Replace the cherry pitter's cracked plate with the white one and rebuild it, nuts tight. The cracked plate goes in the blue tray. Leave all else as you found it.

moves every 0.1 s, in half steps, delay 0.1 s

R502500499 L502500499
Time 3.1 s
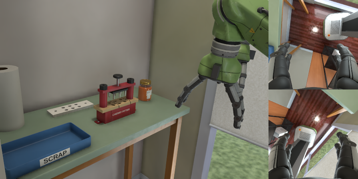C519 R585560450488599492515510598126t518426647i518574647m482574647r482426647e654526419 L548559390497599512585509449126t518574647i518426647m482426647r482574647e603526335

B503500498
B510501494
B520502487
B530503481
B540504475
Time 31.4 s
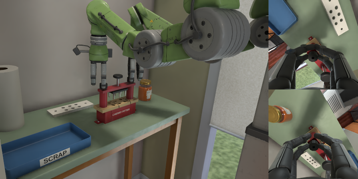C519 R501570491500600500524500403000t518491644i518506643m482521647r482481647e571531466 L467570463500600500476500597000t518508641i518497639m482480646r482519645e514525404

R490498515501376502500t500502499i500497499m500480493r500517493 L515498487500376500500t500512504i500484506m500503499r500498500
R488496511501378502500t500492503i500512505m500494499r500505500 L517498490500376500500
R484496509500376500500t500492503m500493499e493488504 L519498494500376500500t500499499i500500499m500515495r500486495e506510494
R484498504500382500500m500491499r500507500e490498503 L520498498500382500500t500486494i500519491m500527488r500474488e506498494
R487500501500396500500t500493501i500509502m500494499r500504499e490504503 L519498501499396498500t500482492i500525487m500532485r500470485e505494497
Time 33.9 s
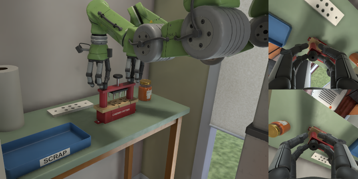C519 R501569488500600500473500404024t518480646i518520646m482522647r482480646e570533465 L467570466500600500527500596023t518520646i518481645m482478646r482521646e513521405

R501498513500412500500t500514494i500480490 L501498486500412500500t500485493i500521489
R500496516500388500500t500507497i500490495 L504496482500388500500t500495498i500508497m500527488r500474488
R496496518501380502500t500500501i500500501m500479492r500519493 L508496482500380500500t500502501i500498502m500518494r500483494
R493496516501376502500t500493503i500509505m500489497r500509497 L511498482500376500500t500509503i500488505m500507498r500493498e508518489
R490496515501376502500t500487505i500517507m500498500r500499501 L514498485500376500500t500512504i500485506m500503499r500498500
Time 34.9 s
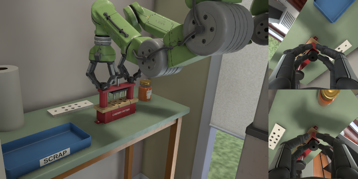C519 R497569494500600500600500499008t518486643i518510642m482521646r482481646e567523467 L471570460500600500400500501000t518509641i518495640m482480646r482519646e517529401

R500498500500490500500t500491503i500510504m500493498r500506498 L503498501500488500500t500509503i500489504m500507497r500494497
R510498501500546500500t500483505i500522507m500504501r500495501 L496498500500546500500t500518505i500478507m500496500r500505500
R516498500500588500500t500484505i500522507m500506501r500494501 L488498500500588500500i500478507m500495501r500507501
R520498498498614501500t500491503i500515504r500493501 L485498502500612500500i500485504m500494501r500506501
R519500494500622500500t500497501r500496501 L484498504500620500500
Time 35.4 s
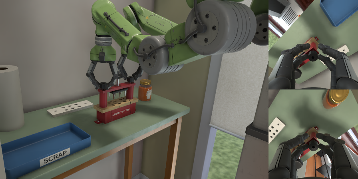C519 R497569494500600500600500495026t518477646i518519645m482523646r482477646e567525467 L471569460500600500400500505026t518522646i518480645m482477646r482523646e517527401

R519500489500624500500m500501500r500499500 L486498508500624500500i500499500m500499500r500501500
R514498485500624500500 L488498511501624502500
R511498482500622500500r500501500 L492500514501624502500
R508498482500622500500t500503500i500498500m500497500r500503500 L495498516501624502500t500498500i500503500m500503500r500497500e492496514
R505500481500618500500t500508500i500492500m500492500r500508500e497514499 L498498517502618499500t500492500i500508500m500509500r500492500e492500514
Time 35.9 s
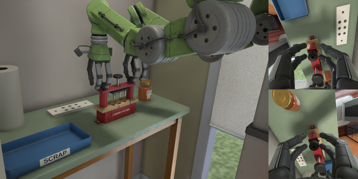C519 R501569492499600500541501409035t518474647i518525646m482526647r482474646e570531466 L468570463500600500459500591035t518526646i518475647m482474647r482526646e515521403

R502500483499604498500t500502500i500498500m500497500r500503500e499502498 L502500515502604499500t500497500i500502500m500502500r500498500e492500511
R500498491499562498500t500509497i500487496m500486496r500513496 L502496508500562500500t500494498i500510497m500510497r500490497
R502500499500512500500t500514494i500478491m500476490r500522491 L502498499500512500500t500488495i500519492m500521491r500481492
R502498508500454500500t500520491i500471486m500468485r500530486 L502498492501454502500t500480491i500529486m500531485r500470486
R502498512500412500500i500479490 L501498486501410502500t500483493i500524488m500531485r500469486
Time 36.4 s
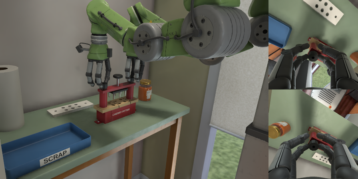C519 R501569489500600500478500403002t518489643i518508641m482521646r482481646e570532465 L467570465500600500523500597007t518514643i518490642m482480646r482520646e514521405

R500498516500388500500t500507496i500490495 L504498482500388500500t500491496i500513494r500470486
R496498518501378502500t500501500i500499500m500478491r500520492 L508498482500380500500t500498500i500503500m500522491r500479492
R493498516501376502500t500494503i500508504m500487496r500510497 L512496484500376500500t500506502i500493503m500512496r500489496
R489498513500378500500t500487504i500517506m500497499r500501500 L515498487500376500500t500512504i500484506m500503500r500498500
R487498510500376500500t500489503r500501499 L517498490499376498500i500486505
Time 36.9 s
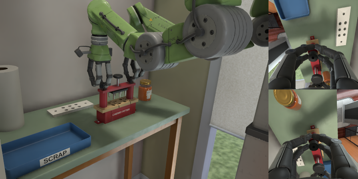C519 R500569492500600500564500423000t518490642i518504640m482521646r482481646e570528466 L468569461500600500436499577000t518510642i518496640m482480646r482520646e515526403

R486498508500376500500t500501499i500500499m500485495r500512495e497486502 L519498494499378498500t500499500i500501500m500515495r500486496e506508494
R486498503500382500500t500514494i500481491m500473488r500525489e495496503 L520498498500382500500t500485494i500519491m500527488r500474489e508498493
R487498501500396500500t500519492i500475488m500469485r500529486 L518498499500394500500t500481492i500525488m500531485r500470486e507500496
R491498500500438500500t500508497i500488495m500478490r500521491 L512498500500438500500t500493497i500511495m500523490r500478491e503502501
R500498500499488503500t500491504i500511505m500493498r500506498 L503498501500488500500t500509503i500489504m500508497r500494497
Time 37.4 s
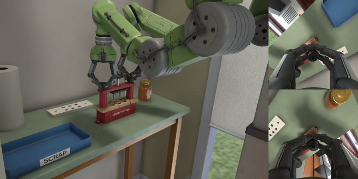C519 R496569494501600500597499524000t518492641i518503639m482520646r482481645e566523468 L473569460500600500403500476000t518509642i518498639m482480646r482519646e517529401

R510496501501546502500t500483505i500522507m500504500r500495501 L494498501500546500500t500517505i500477507m500496501r500505501
R517498502500590500500t500483505i500522507m500505501r500493502 L488498500500590500500i500477507m500495501r500507501
R518498499500614500500t500490502m500506501r500494501 L485498502500614500500m500495501r500507501
R519500494500622500500t500497501i500506502m500504501 L484500504500620500500i500494501m500496500
R518500487500624500500m500501500r500499500 L486500508500622500500m500499500r500501500
